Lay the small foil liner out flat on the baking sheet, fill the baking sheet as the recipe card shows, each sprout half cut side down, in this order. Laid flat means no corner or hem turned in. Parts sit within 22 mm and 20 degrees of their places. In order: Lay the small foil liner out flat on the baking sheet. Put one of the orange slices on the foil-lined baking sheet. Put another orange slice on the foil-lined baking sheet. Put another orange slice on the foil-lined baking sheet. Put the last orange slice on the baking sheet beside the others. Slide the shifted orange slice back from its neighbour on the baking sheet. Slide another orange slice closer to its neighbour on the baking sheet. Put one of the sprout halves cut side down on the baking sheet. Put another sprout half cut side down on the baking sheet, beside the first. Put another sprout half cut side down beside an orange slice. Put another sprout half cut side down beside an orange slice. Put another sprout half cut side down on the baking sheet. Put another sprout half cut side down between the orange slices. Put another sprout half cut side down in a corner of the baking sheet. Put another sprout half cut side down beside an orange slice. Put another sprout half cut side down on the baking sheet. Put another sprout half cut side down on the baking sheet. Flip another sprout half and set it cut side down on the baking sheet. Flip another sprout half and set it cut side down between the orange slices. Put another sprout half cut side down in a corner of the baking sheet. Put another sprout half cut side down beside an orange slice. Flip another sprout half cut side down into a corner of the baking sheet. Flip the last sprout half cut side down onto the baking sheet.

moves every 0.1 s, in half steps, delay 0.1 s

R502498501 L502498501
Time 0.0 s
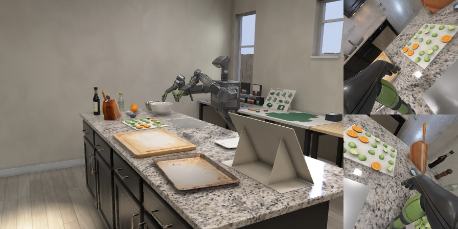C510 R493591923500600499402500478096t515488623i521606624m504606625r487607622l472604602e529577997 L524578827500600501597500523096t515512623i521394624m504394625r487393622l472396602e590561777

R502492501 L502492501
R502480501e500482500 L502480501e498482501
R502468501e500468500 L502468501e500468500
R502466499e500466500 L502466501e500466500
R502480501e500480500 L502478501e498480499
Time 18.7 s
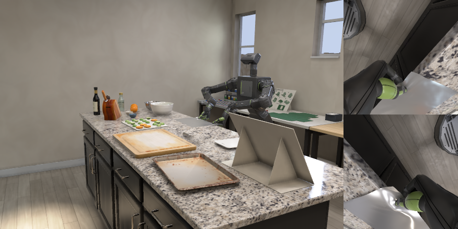C510 R560632922431521431515598515000t515543626i516556627m507544568r490542560l478540555e587582999 L587634868403521485479402497000t515461626i516448626m506456567r490459560l479459554e681580830

R499440498505500495500e486458496 L500440500502500493500e490458493
R498418499507500488500e484446496 L499418498505500488500e489440491
R496404499508500483500e486438494 L498404499508500483500e488432493
R496400499509500481500 L498400501511500480500
R498398499510500478500 L499398502513500480500
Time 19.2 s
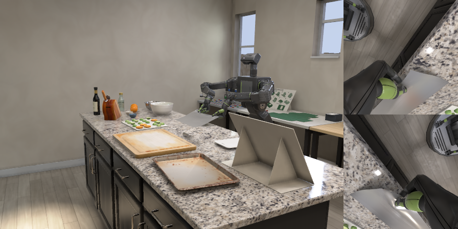C510 R559613922433531432525595520000t515543626i516555627m507544568r490542560l478540555e584571999 L586615868406532486469405492000t515460626i516447626m506456567r490459560l479459554e679568828

R502400499510500478500 L501400504510500478500t501491497
R506398500511500480500 L505398505510500478500
R509402504510500483500 L510400506509502481500
R512402507506500486500 L515402508507502488500
R517404510504500493500e502448491 L520404511504500493500
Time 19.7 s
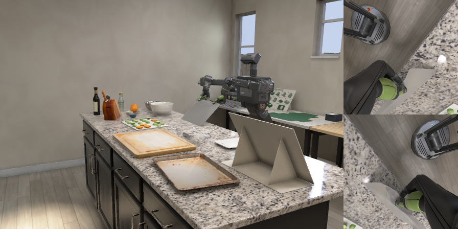C510 R560588922441549436541587528000t515543626i516555626m507544567r490542560l478540555e582555999 L588590868414549491452414484000t515460625i516448626m506456567r490459560l479459554e676553829

R522408510 L522408510
R524416512 L524416512e500456508
R522430510 L522430512e504464505
R517450508 L517450508e502474506
R509472504 L509472504
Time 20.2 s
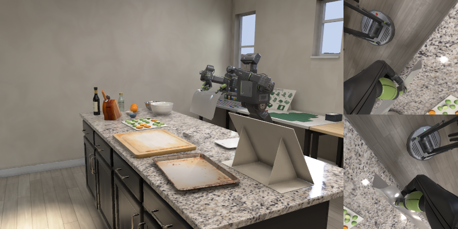C510 R566566925442551436543585529000t515543626i516555626m507544567r490542560l478540555e583544999 L593568871415551491451415482000t515460625i516448626m506456567r490459560l479459554e676541830

R504488501 L505488503
hold
hold
hold
hold
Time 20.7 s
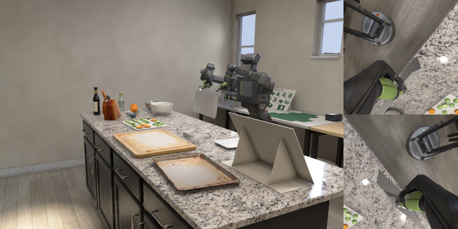C510 R566564925442551437543585529000t515543626i516555626m507544567r490542560l478540555e583542999 L594566871415552491450415482000t515460625i516448626m506456567r490459560l479459554e677539831

hold
hold
hold
hold
hold
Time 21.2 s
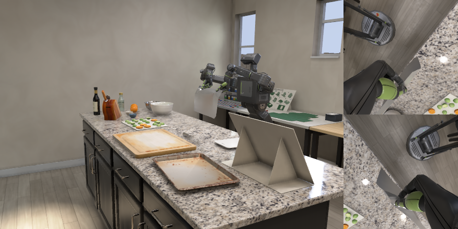C510 R566564925442551437543585529000t515543626i516555626m507544567r490542560l478540555e583542999 L594566871415552491451415482000t515460625i516448626m506456567r490459560l479459554e677539831

hold
hold
hold
hold
hold
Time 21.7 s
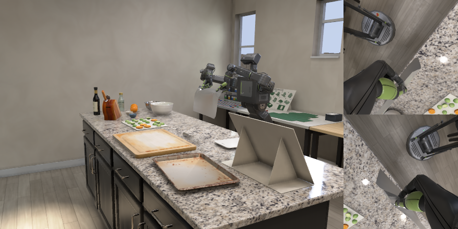C510 R566564925442551437543585529000t515543626i516555626m507544567r490542560l478540555e583542999 L594566871415552491451415482000t515460625i516448626m506456567r490459560l479459554e677539831

hold
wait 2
B500502500
B500506500
B500510500
B500514500
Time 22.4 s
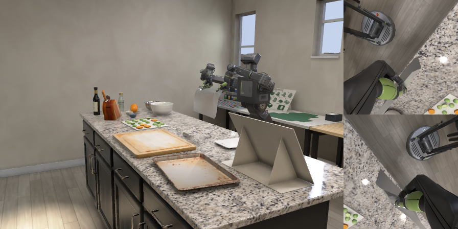C510 R567564925442551436543585529000t515543626i516555626m507544567r490542560l478540555e583542999 L594566871415552491450415482000t515460625i516448626m506456567r490459560l479459554e677539830

B500518500
B500521500
B499525500
B499529500
B500532500
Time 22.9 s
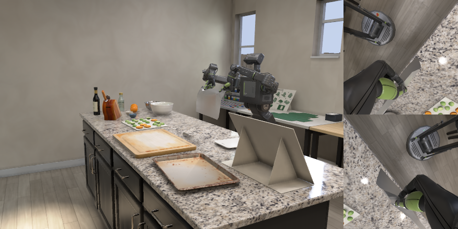C510 R572564915442551436543585529000t515543626i516555626m507544567r490542560l478540555e588542999 L599566861415552491450415482000t515460625i516448626m506456567r490459560l479459554e682539821

B500534500
B500537500
B499541500
B499545500
B499548500
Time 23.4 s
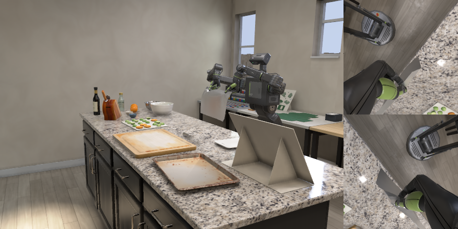C510 R582564894442551436543585529000t515543626i516555626m507544567r490542560l478540555e599542983 L610566840415552491450415482000t515460625i516448626m506456567r490459560l479459554e693539799

B500550501
B500552501
B500555500
B499557500
B499560500
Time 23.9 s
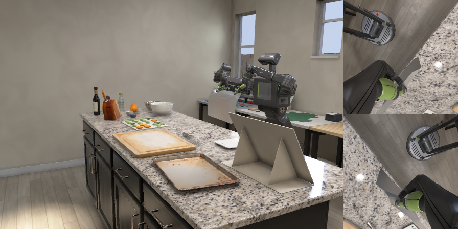C510 R594564871442551436543585529000t515543626i516555626m507544567r490542560l478540555e609542963 L622566817415552491450415482000t515460625i516448626m506456567r490459560l479459554e703539779

B499562500
B499562500
B499564500
B500566500
B500567500
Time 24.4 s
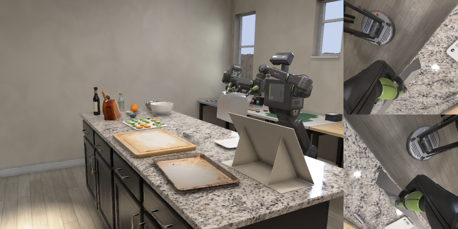C510 R612564837442551436543585529000t515543626i516555626m507544567r490542560l478540555e628542927 L639566784415551491451415482000t515460625i516448626m506456567r490459560l479459554e722539742

B499567501
B499569501
B499570500
B499570500
B499570500
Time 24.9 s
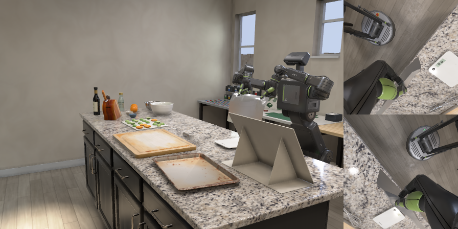C510 R628564807442551436543585529000t515543626i516555626m507544567r490542560l478540555e642542900 L655566753415552491451415482000t515460625i516448626m506456567r490459560l479459554e736539716

B500569500
B500569500
B499569500
B499568500
B499568500
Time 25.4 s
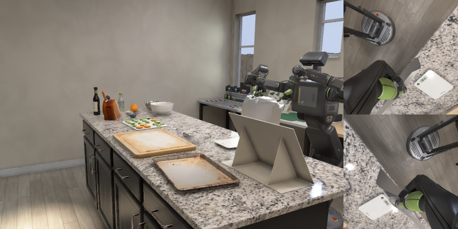C510 R646564770442551436543585529000t515543626i516555626m507544567r490542560l478540555e663542860 L674566716415552491450415482000t515460625i516448626m506456567r490459560l479459554e757540676

B499566500
B499565500
L501498502 B500564500
B500562501
B499561501
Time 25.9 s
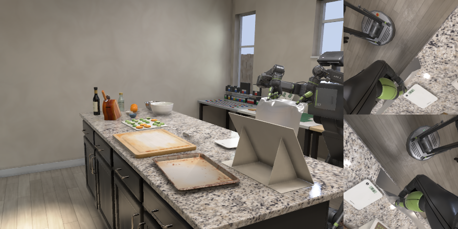C510 R661564742442551436543585529000t515543626i516555626m507544567r490542560l478540555e676542835 L689566688415551491451415482000t515460625i516448626m506456567r490459560l479459554e770539650

B499558500
B500556500
B500554500
B499552500
B499548500
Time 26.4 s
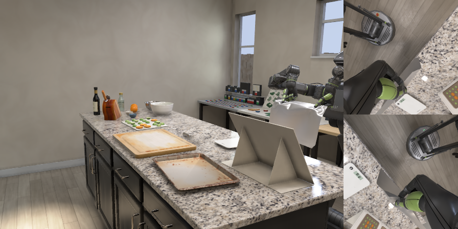C510 R676564714442551436543585529000t515543626i516555626m507544567r490542560l478540555e690542806 L703566660415551491451415482000t515460625i516448626m506456567r490459560l479459554e785539622

B500545500
B500542500
B499539500
B499537500
B500534500
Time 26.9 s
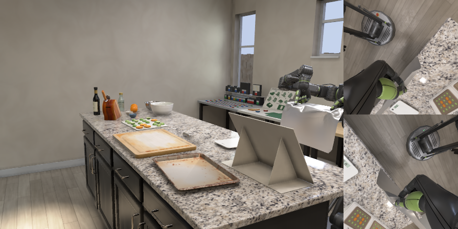C510 R687564692442551436543585529000t515543626i516555626m507544567r490542560l478540555e703542781 L715566638415552491451415482000t515460625i516448626m506456567r490459560l479459554e798540597

B500529500
B500526500
B500523500
B500519500
R501498504 B499515500
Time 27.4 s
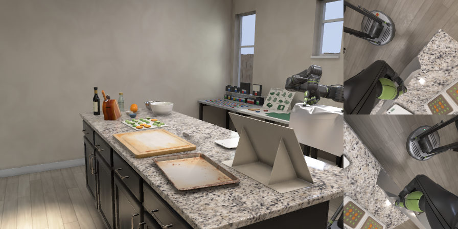C510 R693564680442551436543585529000t515543626i516555626m507544567r490542560l478540555e709542771 L721566626415551491451415482000t515460625i516448626m506456567r490459560l479459554e803539587

B499512500
B500508500
B500504500
hold
hold
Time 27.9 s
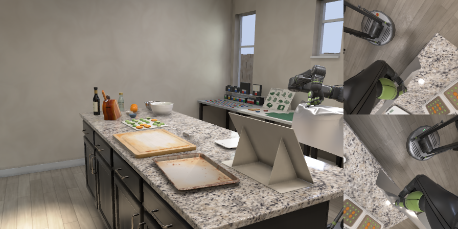C510 R696564676442551436543585529000t515543626i516555626m507544567r490542560l478540555e712542766 L723566622415551491451415482000t515460625i516448626m506456567r490459560l479459554e806539582

hold
hold
hold
hold
hold
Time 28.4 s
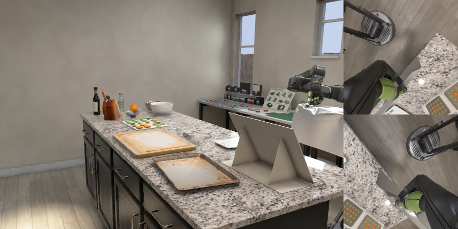C510 R695564676442551436543585529000t515543626i516555626m507544567r490542560l478540555e712542766 L723566622415552491451415482000t515460625i516448626m506456567r490459560l479459554e806539582

B500503500
B500511500
B500521500
B500531499
B500539499
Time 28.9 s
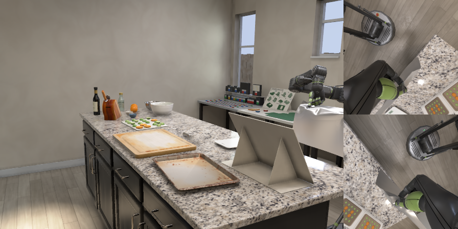C510 R697564672442551436543585529000t515543626i516555626m507544567r490542560l478540555e714542762 L725566618415552490450415482000t515460625i516448626m506456567r490459560l479459554e808540578

B500547500
B499553500
B499557499
B500560499
B500562499
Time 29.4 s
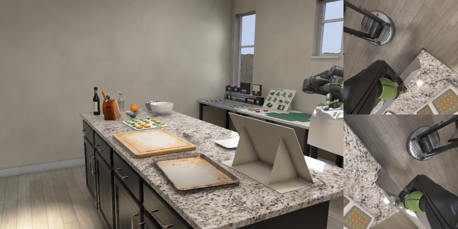C510 R711564647442551436543585529000t515543626i516555626m507544567r490542560l478540555e726542739 L738566593415552491451415482000t515460625i516448626m506456567r490459560l479459554e820540555

B500561500
B500559500
B500555499
B499550499
B499544500
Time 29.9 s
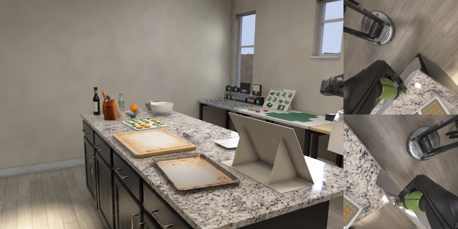C510 R725564618442551437543585529000t515543626i516555626m507544567r490542560l478540555e740542710 L752566564415551491451415482000t515460625i516448626m506456567r490459560l479459554e834539526

B500536500
B500528499
B500518499
B500508500
B500503499
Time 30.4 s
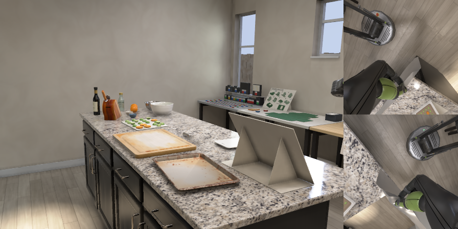C510 R732564604442551437543585529000t515543626i516555626m507544567r490542560l478540555e749542695 L759566550415551491451415482000t515460625i516448626m506456567r490459560l479459554e841539510

B500504495
B500509490
B500514486
B500519483
B500524478
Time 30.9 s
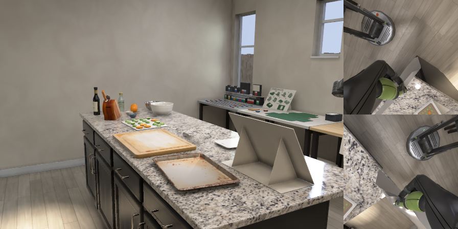C510 R733564605440551439544585527000t515543626i516555626m507544567r490542560l478540555e752542694 L758566550415552494450415484000t515460625i516448626m506456567r490459560l479459554e840539507

B500527474
B500530470
B501534466
B501539462
B501542459
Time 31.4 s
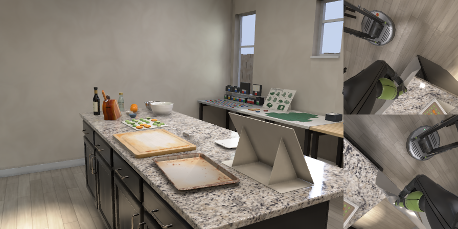C510 R738564604432551447547585521000t515543626i516555626m507544567r490542560l478540555e769542689 L756566547414552505448415491000t515460625i516448626m506456567r490459560l479459554e831540492

B501545456
B501548454
B501552450
B502554447
B502558444
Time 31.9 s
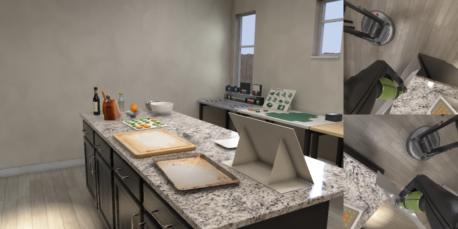C510 R744564602425551458550585514000t515543626i516555626m507544567r490542560l478540555e786542682 L753566542416552518447415499000t515460625i516448626m506456567r490459560l479459554e820540478

B502559443
B502561441
B503563438
B503564437
B503566436
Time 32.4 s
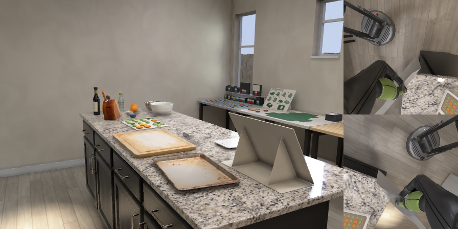C510 R753564596417551478552585501000t515543626i516555626m507544567r490542560l478540555e815542663 L746566536423551538449415512000t515460625i516448626m506456567r490459560l479459554e794540457

B503568434
B503568433
B503567434
B503569433
B503569433
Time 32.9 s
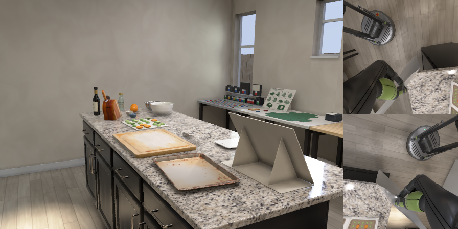C510 R759564590414551497551585489000t515543626i516555626m507544567r490542560l478540555e832542643 L739566533434551555453415523000t515460625i517448626m506456567r490459560l479459554e771540446

B503568433
B503566435
B503566436
B502565437
B502564437
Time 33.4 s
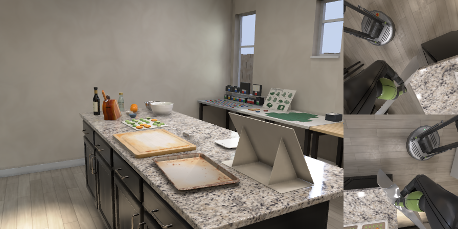C510 R764564582416551519547585477000t515543626i516555627m507544567r490542560l478540555e848542615 L731566531450552569460415534000t514460625i517448626m506456567r490459560l479459554e740540439

B502561440
B502559443
B502557445
B502555447
B502553448
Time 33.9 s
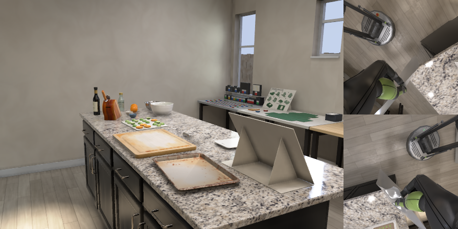C510 R767564572423551538540585467000t515543626i516555627m507544567r490542560l478540555e857542581 L722566531468552579469415543000t514460625i517448626m506456567r490459560l479459554e706540440

B502549452
B501546455
B501542459
B501539462
B500535466
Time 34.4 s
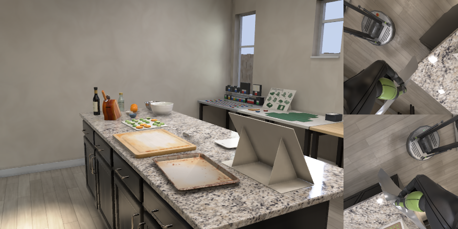C510 R767564566430551551534585461000t515543626i516555627m507544567r490542560l478540555e858542560 L716566533481551584477415547000t514460625i517448626m506456567r490459560l479459554e685540446

B500531470
B500528473
B500523477
B500519481
B500515485
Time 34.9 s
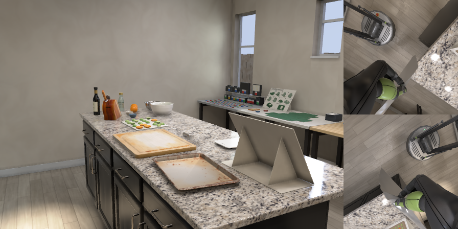C510 R767564562435551557530585458000t515543626i516555627m507544567r490542560l478540555e857542549 L713566534489551585481415549000t514460625i517448626m506456567r490459560l479459554e676539450

B500511490
B500506494
B500503498
B500503499
B499507499
